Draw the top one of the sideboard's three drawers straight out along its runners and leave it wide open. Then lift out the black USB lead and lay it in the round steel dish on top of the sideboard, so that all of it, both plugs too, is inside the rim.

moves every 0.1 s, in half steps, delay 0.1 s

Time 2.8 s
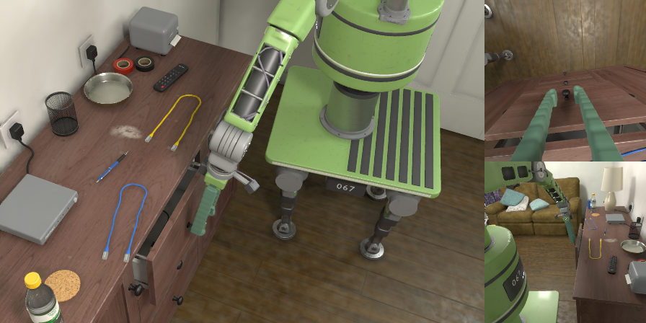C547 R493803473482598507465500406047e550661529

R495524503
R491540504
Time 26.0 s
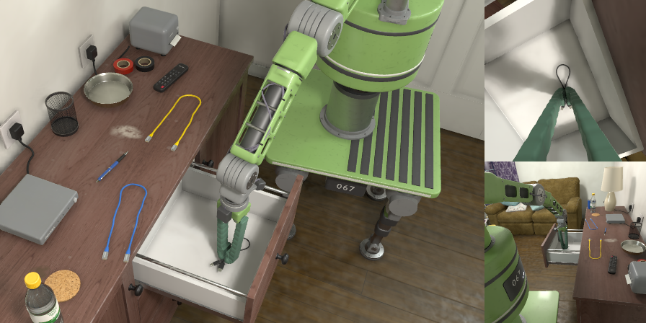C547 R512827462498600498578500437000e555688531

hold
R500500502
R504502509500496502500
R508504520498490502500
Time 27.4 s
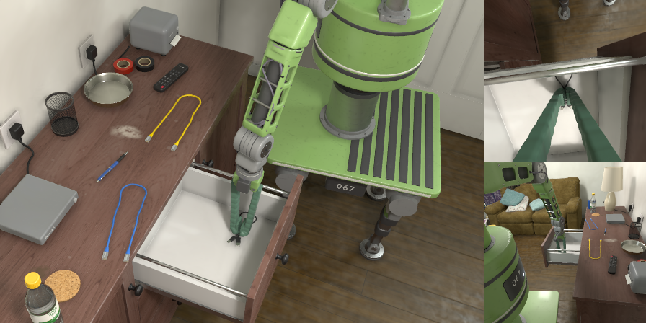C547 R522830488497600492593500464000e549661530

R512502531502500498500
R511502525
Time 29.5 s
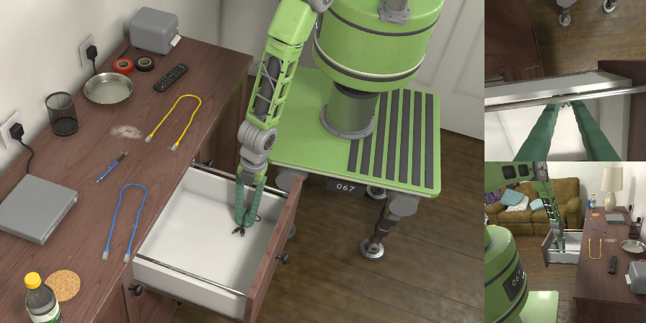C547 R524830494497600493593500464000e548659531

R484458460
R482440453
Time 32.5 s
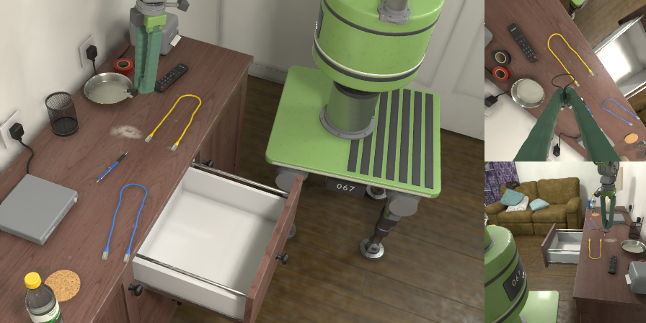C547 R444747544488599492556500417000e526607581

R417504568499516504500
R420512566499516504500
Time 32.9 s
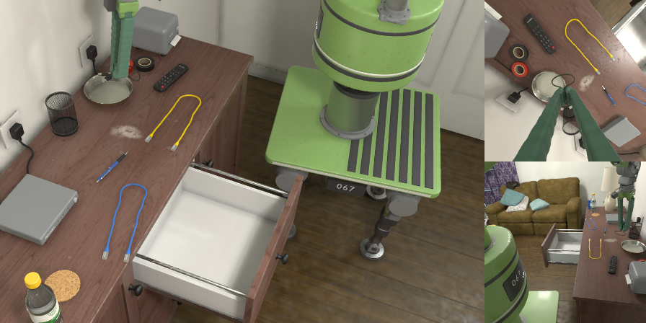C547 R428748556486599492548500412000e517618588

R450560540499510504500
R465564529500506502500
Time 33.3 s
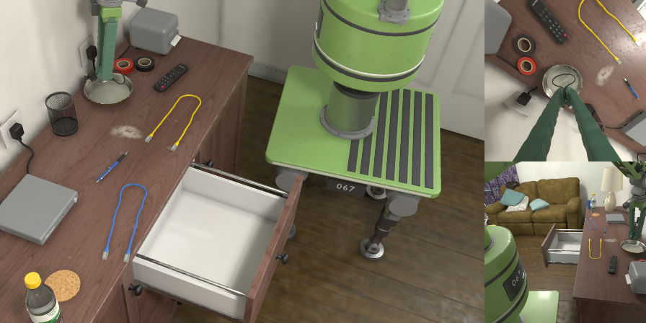C547 R418761565485599493542499409000e511632591

R495514503499502504500
R498504502500502502500
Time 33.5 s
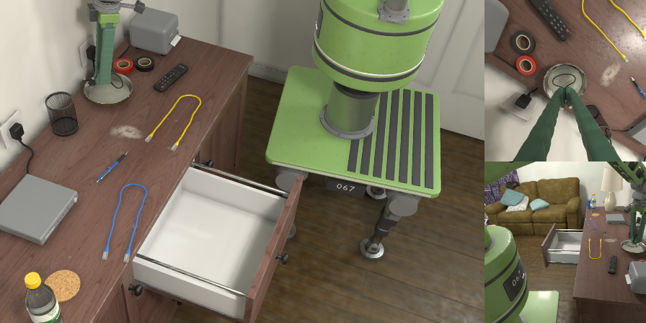C547 R417764565484598493541500409000e511633591

hold
hold
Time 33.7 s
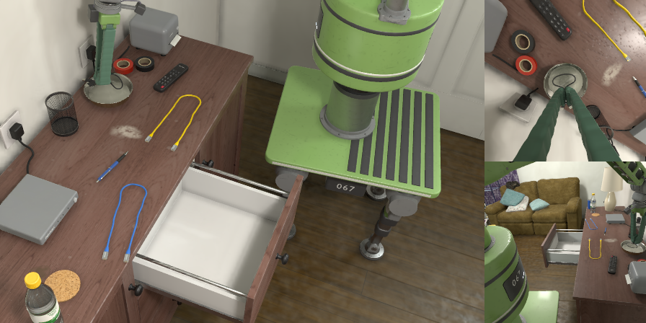C547 R417764565484598493541500409000e511634591

hold
hold
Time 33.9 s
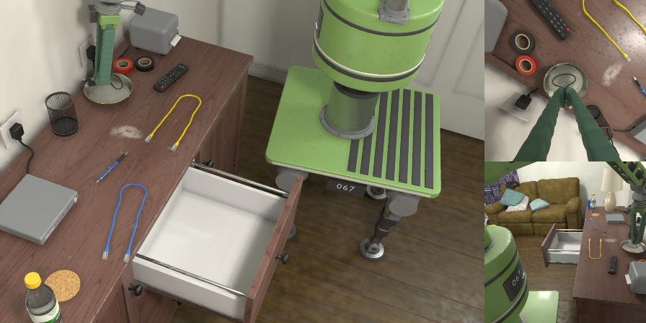C547 R417764565484598493541500409000e511633591

R502502500
R508512500500500498500
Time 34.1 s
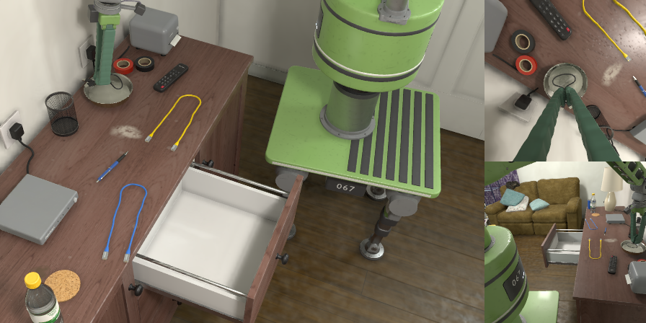C547 R417764565484598493541500409000e511633591

R514524501501500494500
R516532501504500491500
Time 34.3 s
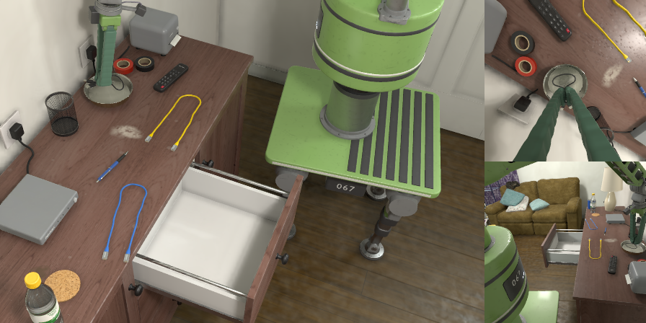C547 R419767565486599494541500409000e510635591

R512532501505500489500
R508528500505500489500
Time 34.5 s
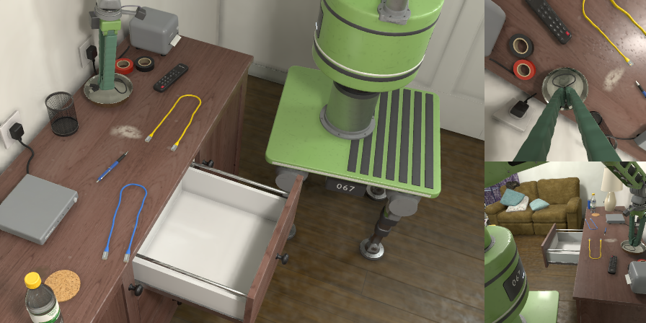C547 R420771565490599496541500409000e509640590

R502522500505500489500
R500518500504500491500
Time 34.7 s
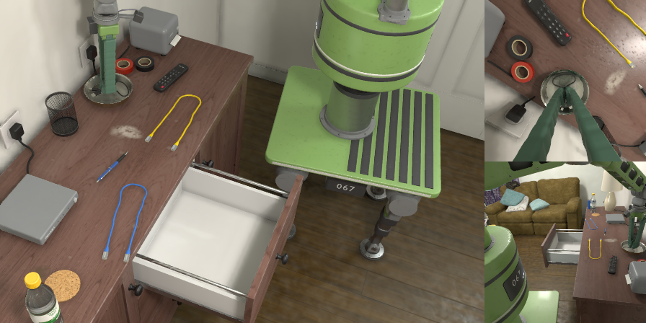C547 R421773566495600497541500409000e508647590

R500514500504500493500
R500508500
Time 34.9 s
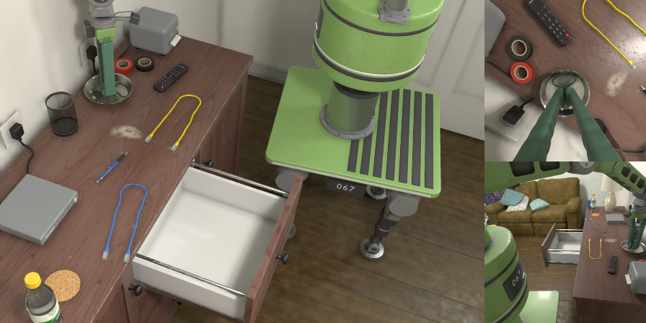C547 R421775566498600499541500409000e508653589

hold
hold
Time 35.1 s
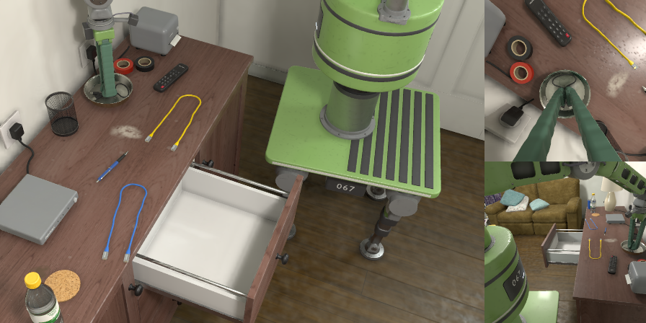C547 R421775566498600499541500409000e508654589

hold
hold
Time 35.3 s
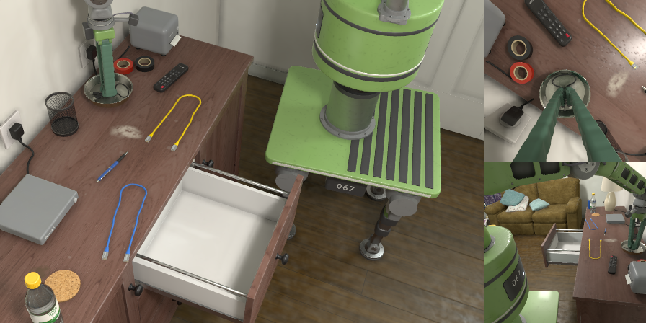C547 R421775566498600499541500409000e508654589

hold
hold
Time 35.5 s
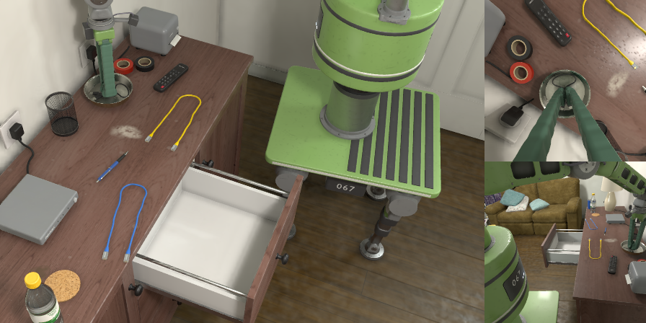C547 R421775566498600499541500409000e508654589

R500500500500500500526
hold
hold
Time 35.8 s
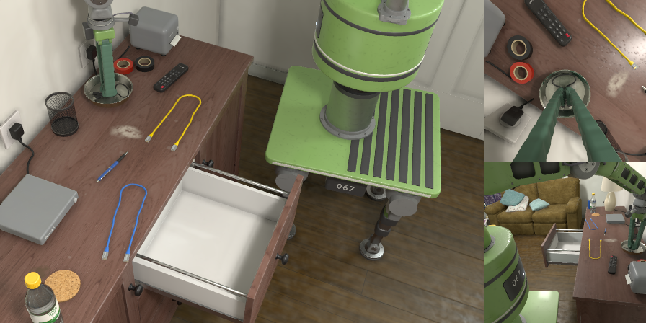C547 R421775566498600499541500409000e508654589

hold
hold
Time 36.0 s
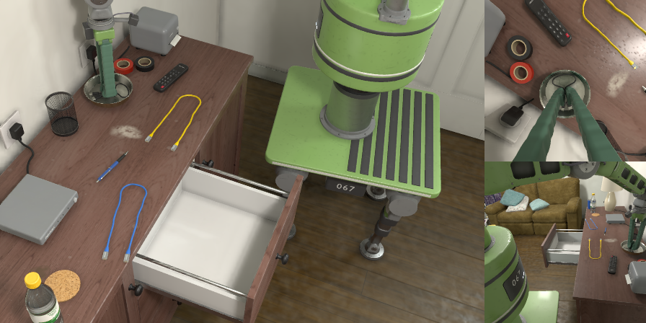C547 R421775566498600499541500409010e508654589

hold
hold
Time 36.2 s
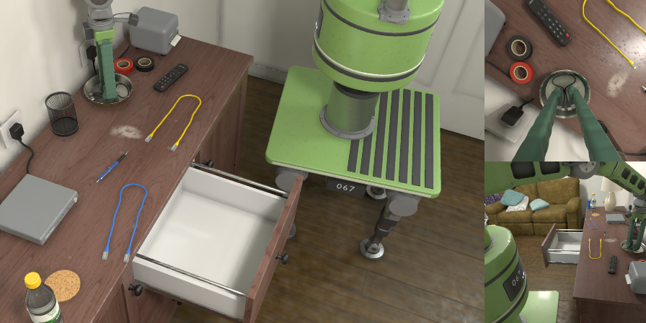C547 R421775566498600499541500409026e508654589

hold
R500498500
R500488500
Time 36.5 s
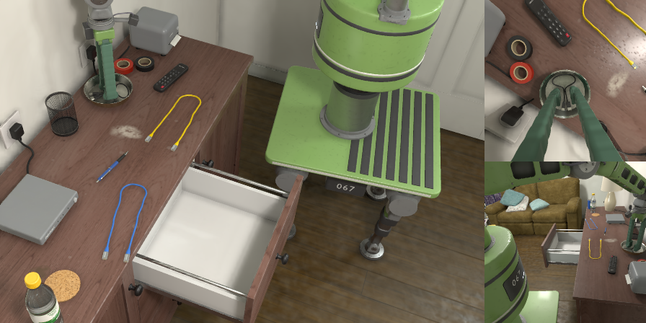C547 R421775566498600499541500409026e508654589

R500474500500500500505
R502456498
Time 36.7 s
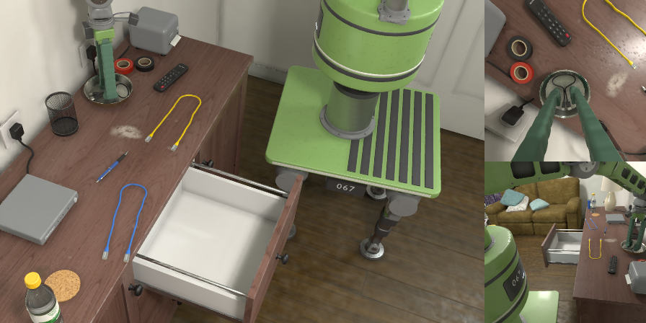C547 R420772565498600499541500409026e508651589

R509442498500500498523
R515428495
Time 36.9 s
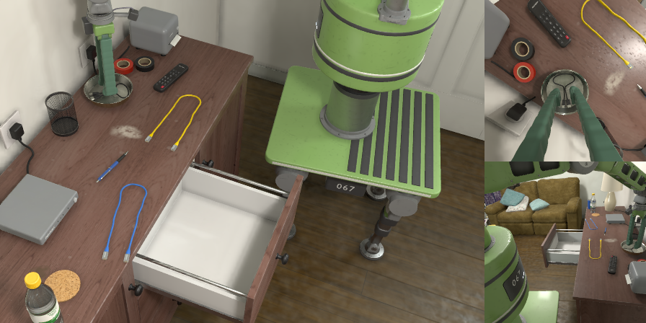C547 R421766565498600499541500409033e509645589

R523424491500500500531
R525430489
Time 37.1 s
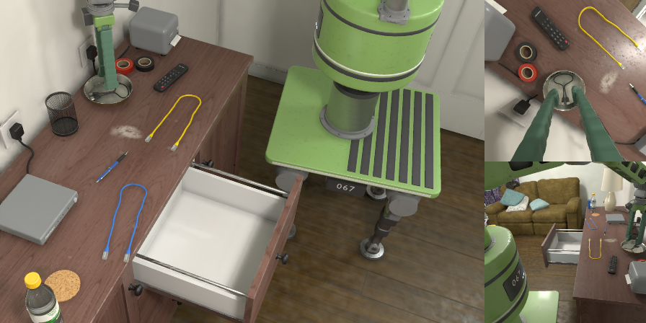C547 R423760565498600499541500409046e511636589

R523442491500500498520
R515462495
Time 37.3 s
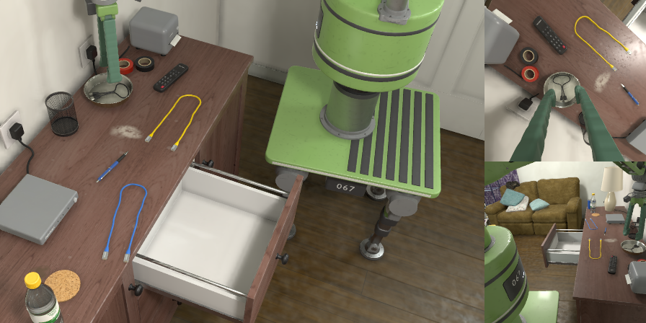C547 R426752564497600499541500409064e513629588

R511476498
R506488499
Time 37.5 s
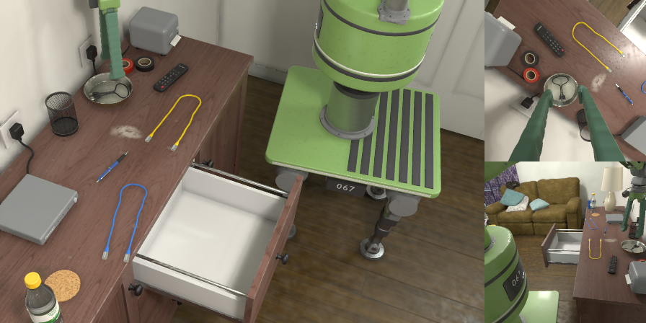C547 R427748563498600499541500409070e514626588

hold
hold
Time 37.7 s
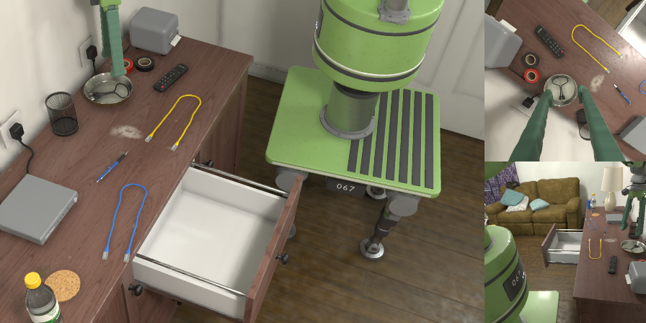C547 R428747563498600499541500409070e514626588

hold
R500500500
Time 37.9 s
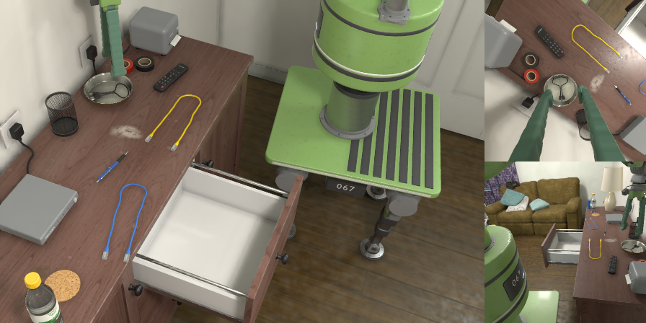C547 R428747563498600499541500409070e514626588

hold
hold
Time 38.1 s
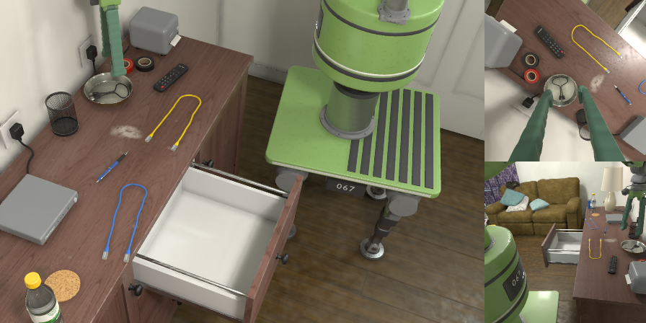C547 R428747563498600499541500409070e514626588

hold
hold
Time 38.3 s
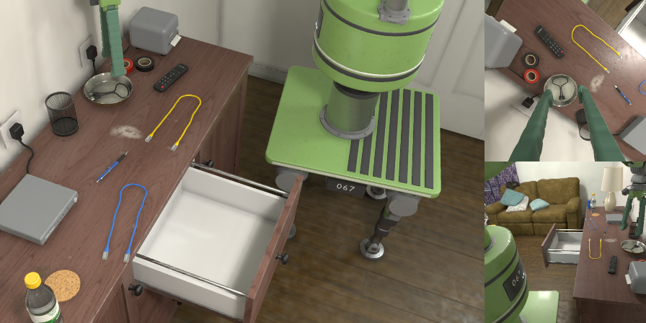C547 R428747563498600499541500409070e514626588

hold
hold
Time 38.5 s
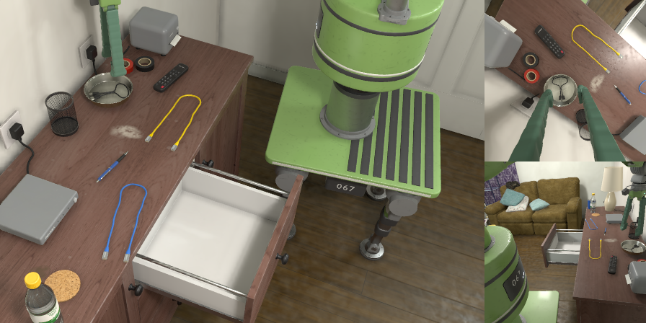C547 R428747563498600499541500409070e514626588

hold
hold
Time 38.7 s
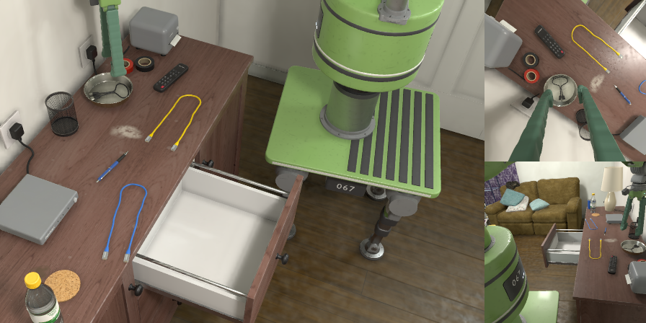C547 R428747563498600499541500409070e514626588

done
